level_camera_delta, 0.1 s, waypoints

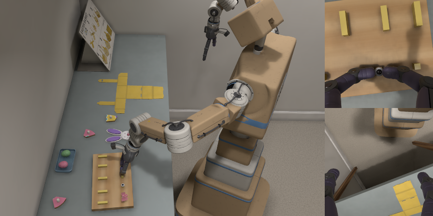R 288 1062 1600, 0 100 0, -43 0 -90, 126, tips 0 -74 146, 0 74 147. L -130 1299 1009, -35 94 -1, -3 0 100, 9, tips 0 13 130, 0 -13 131. Base. Camera 1327, 3 68 73, 100 -4 0

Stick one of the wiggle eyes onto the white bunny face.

R500500500500500500500 L500500500500499500495t500499500i500504500 B500500500
